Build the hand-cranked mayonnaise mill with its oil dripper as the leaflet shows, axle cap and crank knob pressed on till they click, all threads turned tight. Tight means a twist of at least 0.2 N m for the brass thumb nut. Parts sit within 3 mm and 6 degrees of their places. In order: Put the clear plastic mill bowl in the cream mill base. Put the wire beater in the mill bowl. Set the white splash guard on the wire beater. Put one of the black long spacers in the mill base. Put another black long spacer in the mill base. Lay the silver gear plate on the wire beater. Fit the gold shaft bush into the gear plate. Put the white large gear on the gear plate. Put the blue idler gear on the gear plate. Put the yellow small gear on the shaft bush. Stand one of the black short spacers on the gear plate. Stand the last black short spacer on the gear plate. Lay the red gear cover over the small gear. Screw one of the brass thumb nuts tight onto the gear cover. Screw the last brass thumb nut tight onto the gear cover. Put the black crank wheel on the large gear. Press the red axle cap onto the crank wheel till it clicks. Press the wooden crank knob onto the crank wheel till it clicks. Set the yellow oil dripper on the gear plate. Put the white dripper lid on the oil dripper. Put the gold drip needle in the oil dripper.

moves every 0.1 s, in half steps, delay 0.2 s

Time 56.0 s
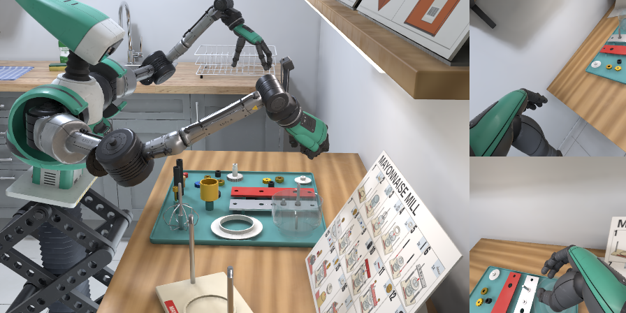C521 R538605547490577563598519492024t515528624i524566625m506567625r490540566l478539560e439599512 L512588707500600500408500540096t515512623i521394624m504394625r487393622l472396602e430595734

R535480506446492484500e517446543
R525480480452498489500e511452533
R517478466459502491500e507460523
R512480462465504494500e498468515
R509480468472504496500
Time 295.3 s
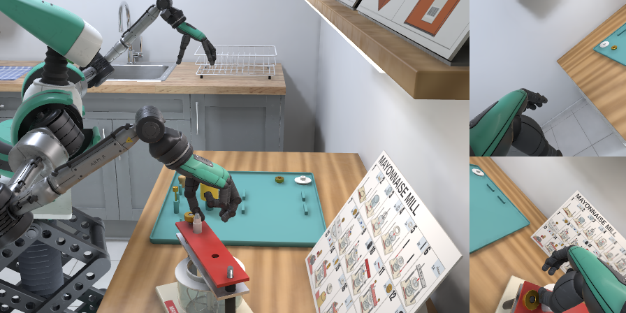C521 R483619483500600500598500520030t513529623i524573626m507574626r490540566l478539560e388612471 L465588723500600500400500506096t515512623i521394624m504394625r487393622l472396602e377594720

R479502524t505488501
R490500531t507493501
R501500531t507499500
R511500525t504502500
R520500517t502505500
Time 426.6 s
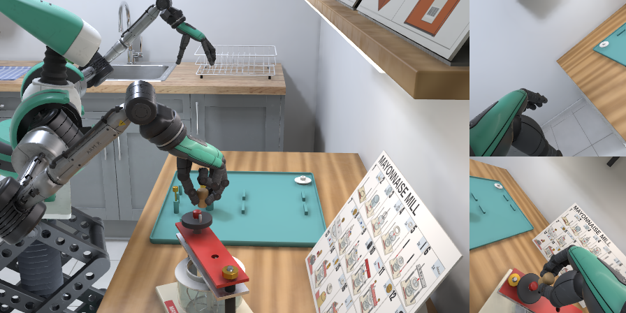C521 R480605474498600503593501537008t515536624i523559625m506558624r490543556l478542551e395609470 L464588723500600500400500506096t515512623i521394624m504394625r487393622l472396602e377594720

hold
hold
hold
R501506501500500497500
R500514503502500496500
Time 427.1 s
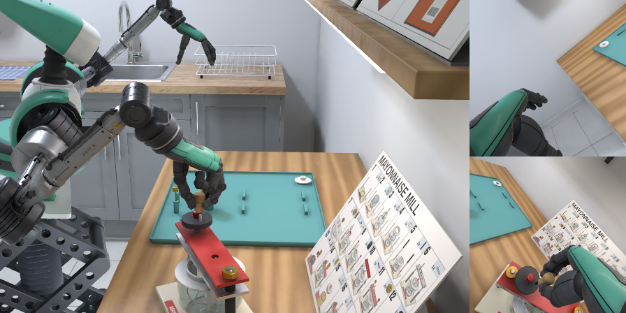C521 R479605471498600502593501537008t515536624i523559625m506558624r490543556l478542551e395609470 L464588723500600500400500506096t515512623i521394624m504394625r487393622l472396602e377594720

R500516503
R500514500501500499500
R500508500
Rt501511496i499491497
hold
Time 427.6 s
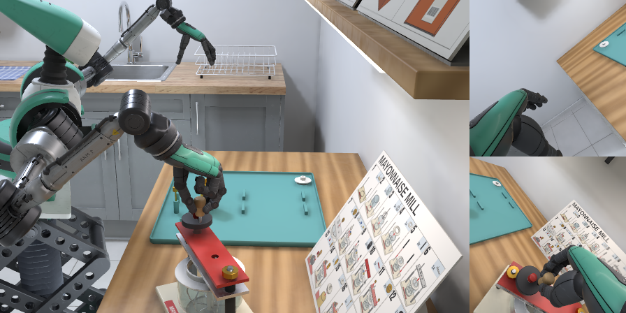C521 R479608471500600503593499537008t515536624i523559625m506558624r490543556l478542551e392610470 L464588723500600500400500506096t515512623i521394624m504394625r487393622l472396602e377594720

hold
R500504500
R500508500
R500512500
R500510500
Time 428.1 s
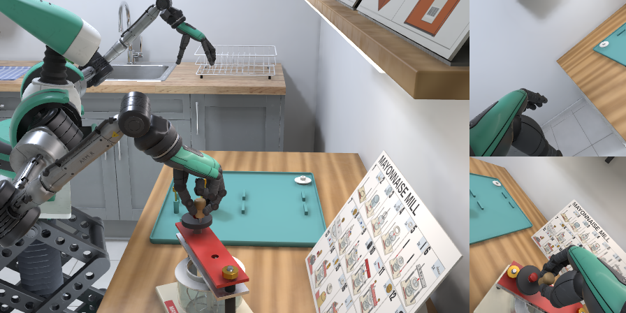C521 R479609471500600503593499537007t514536624i524558625m506558624r490543556l478542551e392611470 L464588723500600500400500506096t515512623i521394624m504394625r487393622l472396602e377594720

hold
hold
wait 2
Rt502508498i498494498m500497499
Rt501503499i499498499m500499499
Rt500499500i500501500m500501500
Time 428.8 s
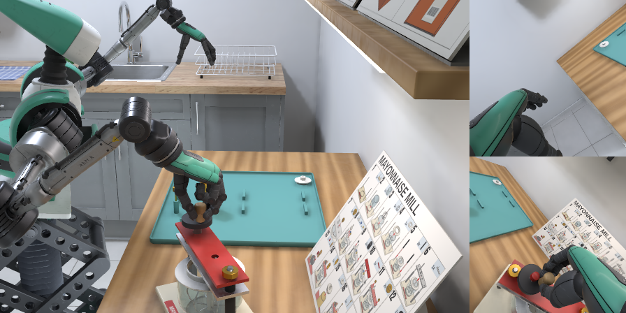C521 R479611471500600503593499537007t514536624i524558625m506558624r490543556l478542551e391611470 L464588723500600500400500506096t515512623i521394624m504394625r487393622l472396602e377594720

Rt500499500
Rt500498500i500502500m500502500
Rt500498500i500502500m500503500
Rt500494500i500506500m500507500r500499501l500499501
Rt501494500i500506500r501497503l500500503
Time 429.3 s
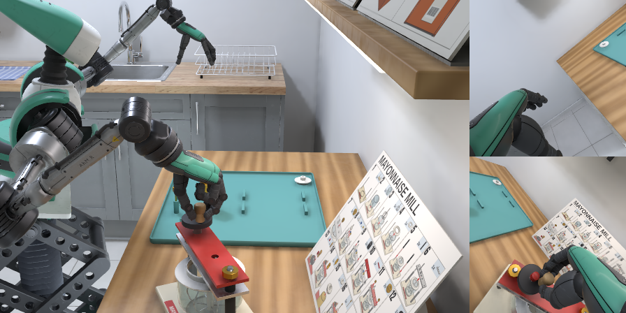C521 R479611471500600503593499537012t514534624i524561625m506560624r490543556l478542551e391611470 L464588723500600500400500506096t515512623i521394624m504394625r487393622l472396602e377594720

Rt501495500r500498506l500499504
Rm501502501l501498506
Rt501498500r500500503
R500484500r500500502l500500502
R500470500r500500502l500500502
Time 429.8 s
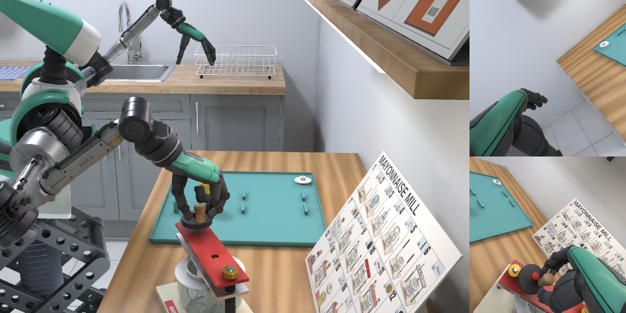C521 R479611471500600503593499537025t515527624i524567625m506567625r490540562l478540557e391611470 L464588723500600500400500506096t515512623i521394624m504394625r487393622l472396602e377594720

R500462500r500500502
R501466501r500500502
R501480501r500500502l501499501
R500492500
hold
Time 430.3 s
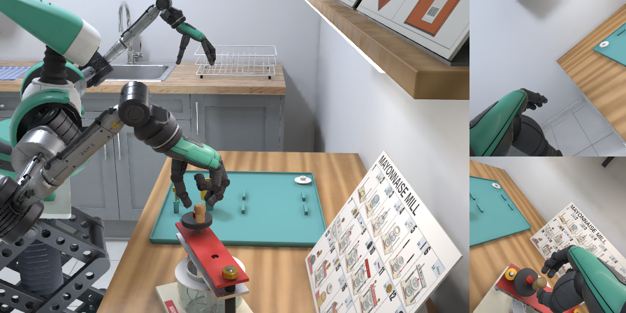C521 R479605471500600503593499537027t515526624i524567625m507568625r490540565l478540559e394609470 L464588723500600500400500506096t515512623i521394624m504394625r487393622l472396602e377594720

hold
Rt500501501i500498500m500497500
Rt500503501i500496500m500495500
Rt500504500i500496500m500495500
Rt500506500i500495500m500495500
Rt500505500i500495500m500495500
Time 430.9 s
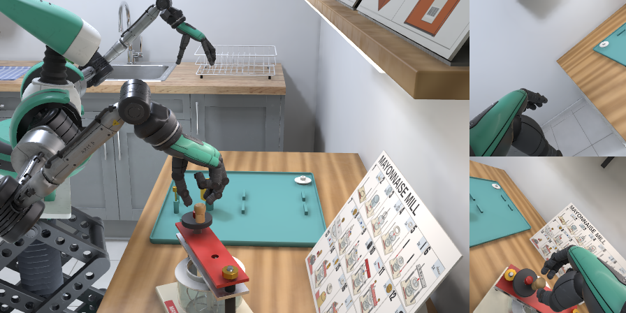C521 R479604471500600503593499537022t515528625i524565625m507564625r490540566l479539560e395608470 L464588723500600500400500506096t515512623i521394624m504394625r487393622l472396602e377594720

Rt500505500i500495500m500494500
Rt500505500i500495500m500494500
Rt500505500i500495500m500494500
Rt500505500i500495500m500494500
Rt500505500i500495500
